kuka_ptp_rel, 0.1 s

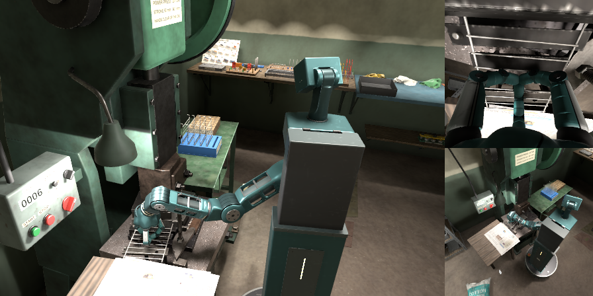R joints -111 51 66 -27 -86 -142, -85 568 852, 1 1 -100, -38 -93 -1, 1, tips 0 -8 136, 7 4 137, -9 5 137. Torso joints 545. Base. Camera -967 208 1754, 88 9 -47, 11 -99 3

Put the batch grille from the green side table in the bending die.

GRIP(0.0)
